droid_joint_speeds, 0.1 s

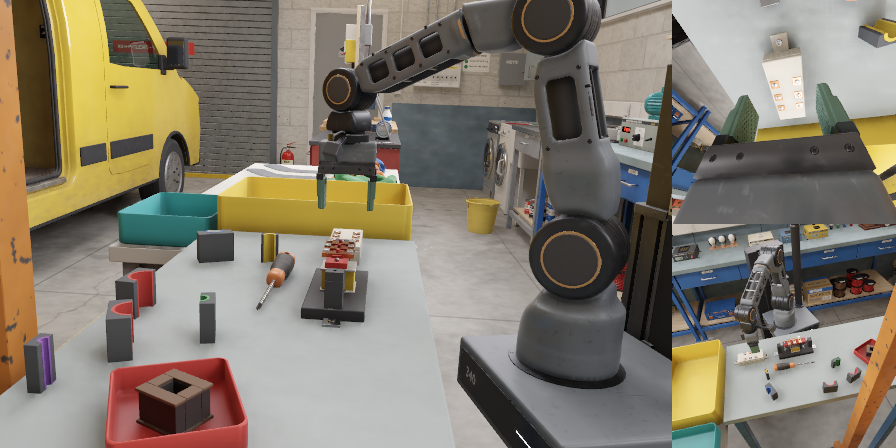R joints 44 6 108 0 67 -120, 338 -270 107, 0 1 -100, 97 -25 -1, 72. Torso joints 375. Base. Camera 535 723 298, -17 -96 -22, -98 17 4

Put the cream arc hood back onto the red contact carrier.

[0.19, 0.23, -0.04, 0.00, -0.20, -0.19, 0.23, 0.000, 0.000, 0.000, 0.00]
